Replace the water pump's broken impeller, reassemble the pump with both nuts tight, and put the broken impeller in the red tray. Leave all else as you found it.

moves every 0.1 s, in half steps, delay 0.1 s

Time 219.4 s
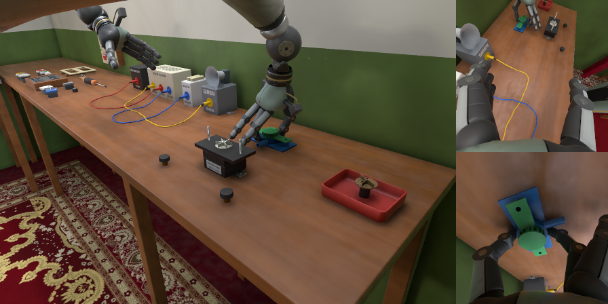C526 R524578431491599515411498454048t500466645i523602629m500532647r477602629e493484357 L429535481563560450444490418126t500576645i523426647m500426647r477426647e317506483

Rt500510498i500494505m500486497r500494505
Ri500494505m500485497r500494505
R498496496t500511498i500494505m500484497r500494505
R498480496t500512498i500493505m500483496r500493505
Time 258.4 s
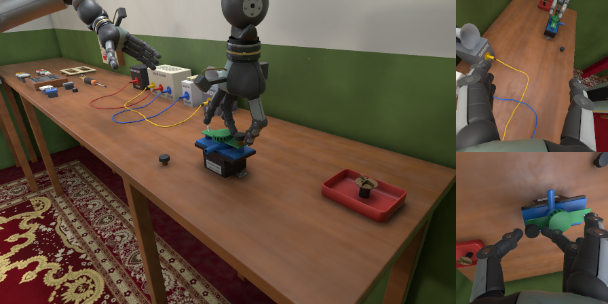C526 R503558390493600507432490573031t500475645i523592638m500523646r477588639e502462313 L429535481563560450444490418126t500576645i523426647m500426647r477426647e317506483

R499502498499400498500i500508494m500501500r500510493
R499502498501398497500r500508493
R499502498500400500500i500503497r500506495
R499500498500400500500e490490533
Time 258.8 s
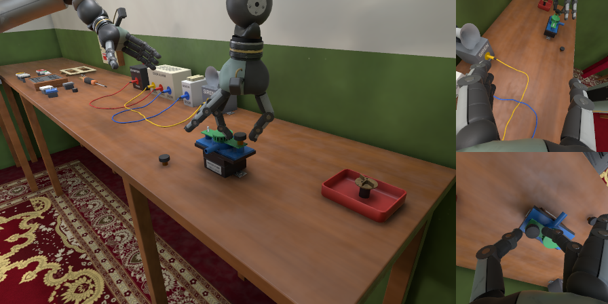C526 R503558390490600501401490505032t500474645i523601631m500524647r477600631e499458319 L429535481563560450444490418126t500576645i523426647m500426647r477426647e317506483

R499500498499400498500i500502498e493496529
R499502498499398498500
R497502499500400500500i500503498e493498525
R497500499500398500500i500504496
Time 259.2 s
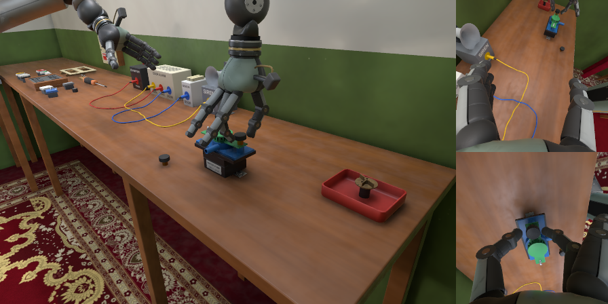C526 R503558390493600494424490435032t500474645i523600632m500524647r477603629e497455325 L429535481563560450444490418126t500576645i523426647m500426647r477426647e317506483

R499502498501398497500i500503498
R497502499501400497500e494494511
R497502497499400498500
R498504496500400500500e497498503
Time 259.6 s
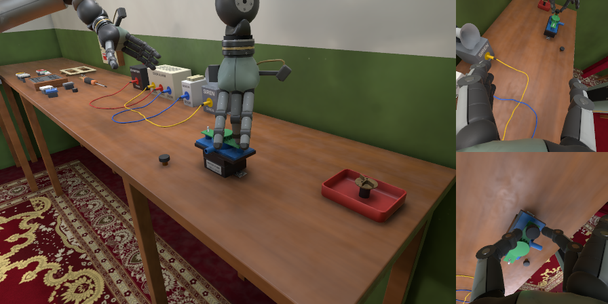C526 R503558390499600491491491401032t500474645i523603629m500524647r477603629e495454329 L429535481563560450444490418126t500576645i523426647m500426647r477426647e317506483

R498504496500400500500e501500497
R498504496499400498500t500501500m500498500
R498504496499398498500t500504500m500495500e501498493
R497504497500406500500t500504501
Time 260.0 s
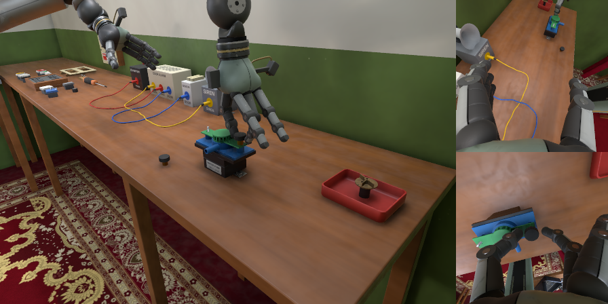C526 R503559390506600493562490422030t500476644i523602630m500524647r477603629e495453328 L429535481563560450444490418126t500576645i523426647m500426647r477426647e317506483

R498504496500444500500t500503501m500495500
R499502498500480500500t500504500m500495500
Rt500499500m500495500
Rt500505499m500493498r500499501
